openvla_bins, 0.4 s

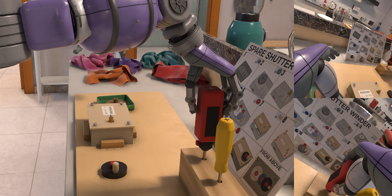R 123 17 716, -4 94 34, 98 -3 20, 44, tips 15 18 124, 21 75 125, 4 78 125, -12 76 122. L -151 -147 1146, 15 79 -59, -98 4 -20, 96, tips 15 29 114, 21 -121 114, 4 -122 115, -13 -123 111. Base. Camera 445, 3 -94 -33

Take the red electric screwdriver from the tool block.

128 128 128 128 128 128 104 128 127 128 129 128 128 128 123 128 128 126 128 128 128 128 128 128 128 255 128 128 128 128 128 128 128 128 128 128 128 128 128 128 128
